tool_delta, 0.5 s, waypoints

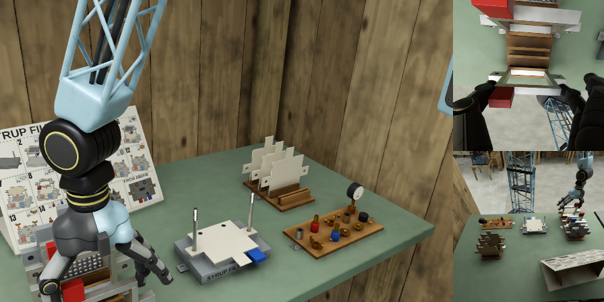R -187 494 504, 1 100 1, 83 -2 56, 120, tips 0 -73 177, 30 110 168, 0 70 179, -30 108 169. Base. Camera 1481, 2 40 91, 100 -6 0

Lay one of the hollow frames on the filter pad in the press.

R499501444500500500485t500531500i500485508m500453496r500486507 B500500500
